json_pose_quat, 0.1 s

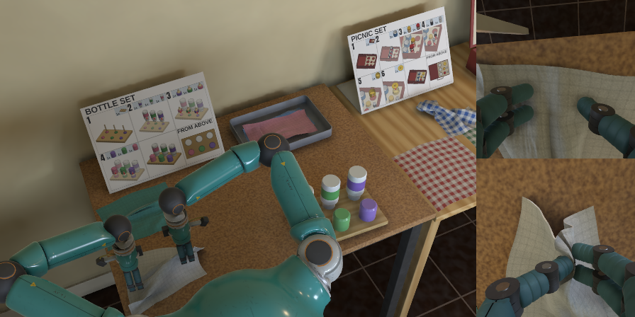R 396 22 71, 0 -1 -100, -99 15 0, 0, tips 0 7 141, 12 22 145, -12 22 145. L 407 178 33, -1 1 -100, 98 -18 -1, 41, tips 0 29 146, 12 -29 147, -12 -29 147. Base. Camera -505 199 1405, 63 -26 -73, -43 -90 -6
{"right": {"position": [0.396, 0.022, 0.071], "rotation": [0.003, 0.654, -0.757, 0.005], "gripper": 0.000, "thumb": [0.000, 0.007, 0.141], "index": [0.012, 0.022, 0.145], "middle": [-0.012, 0.022, 0.145]}, "left": {"position": [0.407, 0.178, 0.033], "rotation": [0.004, -0.768, -0.640, 0.001], "gripper": 0.041, "thumb": [0.000, 0.029, 0.146], "index": [0.012, -0.029, 0.147], "middle": [-0.012, -0.029, 0.147]}, "base": [0.000, 0.000, 0.000]}

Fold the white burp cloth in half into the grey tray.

{"right": {"position": [0.396, 0.022, 0.072], "thumb": [0.000, 0.028, 0.125], "index": [0.012, 0.000, 0.137], "middle": [-0.012, 0.000, 0.137]}, "left": {"position": [0.407, 0.178, 0.024], "rotation": [0.003, -0.769, -0.640, 0.000]}}
